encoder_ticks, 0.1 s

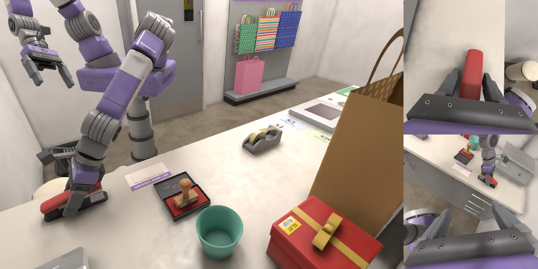R joints -8 17 -12 144 102 25 -12, 380 -61 1134, 41 61 -68, 91 -18 38, 94. L joints 20 74 18 60 -13 28 120, 659 149 926, 36 -40 -84, -75 -66 0, 55. Torso joints 383. Camera 951 550 1366, -83 -17 -54, -20 98 1
1953,2240,1909,3684,3207,2333,1909,94,2278,2893,2254,2729,1903,2371,3412,55,383

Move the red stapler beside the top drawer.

1953,2240,1909,3684,3206,2333,1909,94,2279,2892,2254,2730,1904,2371,3412,70,383
